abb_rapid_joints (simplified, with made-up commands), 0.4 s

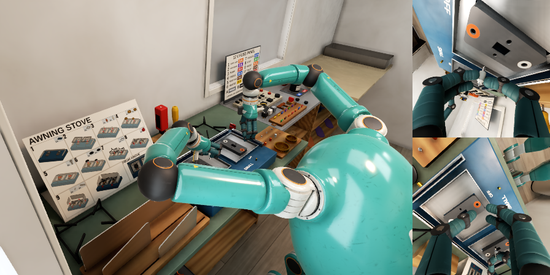R joints 132 51 -78 102 -67 90 104, 449 -26 152, -8 4 -100, -91 39 9, 16, tips 0 -17 146, 12 16 146, -12 15 147. L joints 123 92 -94 119 -50 44 71, 479 142 116, 9 -66 -74, 83 46 -31, 11, tips 0 12 129, 12 -11 131, -12 -21 133. Torso joints 347. Base. Camera -137 725 752, 62 -56 -55, -64 -76 5
T_ROB_R: MoveAbsJ [131.7,50.7,-78.0,101.6,-67.1,90.1,103.6], v10, fine, tool0;
T_ROB_R: g_MoveTo 16.1;
T_ROB_R: Set_thumb [0.0,-17.2,145.7];
T_ROB_R: Set_index [11.5,16.4,146.3];
T_ROB_R: Set_middle [-11.5,15.5,146.7];
T_ROB_L: MoveAbsJ [123.0,92.1,-94.3,118.6,-49.7,44.0,71.2], v10, fine, tool0;
T_ROB_L: g_MoveTo 10.8;
T_ROB_L: Set_thumb [0.0,12.3,129.2];
T_ROB_L: Set_index [11.5,-10.7,130.8];
T_ROB_L: Set_middle [-11.5,-20.6,133.3];
Set_torso [346.8];
Set_base [0.0,0.0,0.0];

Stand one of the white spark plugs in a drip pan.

T_ROB_R: g_MoveTo 16.3;
T_ROB_R: Set_thumb [0.0,-17.0,145.7];
T_ROB_R: Set_index [11.5,16.5,146.3];
T_ROB_R: Set_middle [-11.5,16.3,146.2];
T_ROB_L: MoveAbsJ [122.7,92.3,-93.3,115.6,-47.5,46.6,68.5], v30, fine, tool0;
T_ROB_L: g_MoveTo 8.3;
T_ROB_L: Set_thumb [0.0,10.2,128.6];
T_ROB_L: Set_index [11.5,-8.4,129.6];
T_ROB_L: Set_middle [-11.5,-20.8,133.4];
Set_base [0.0,0.1,0.0];
